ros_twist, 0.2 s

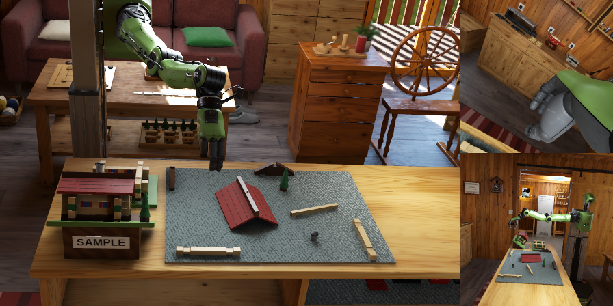R 321 -873 303, 2 -14 -99, -1 -99 14, 26, tips 15 27 124, 23 67 125, 7 68 125, -10 40 66. Base. Camera 193 -2123 1036, 11 87 -49, 99 -9 8

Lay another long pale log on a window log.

twist: {linear: {x: 0.001, y: -0.004, z: -0.061}, angular: {x: 0.00, y: 0.00, z: 0.00}}
gripper: {position: 0.026}
thumb: {thumb_x: 0.000, thumb_y: 0.000, thumb_z: 0.000}
index: {index_x: 0.000, index_y: 0.000, index_z: 0.000}
middle: {middle_x: 0.000, middle_y: 0.000, middle_z: 0.000}
ring: {ring_x: 0.000, ring_y: 0.000, ring_z: 0.000}
cmd_vel: {linear: {x: 0.000, y: 0.000}, angular: {z: 0.00}}
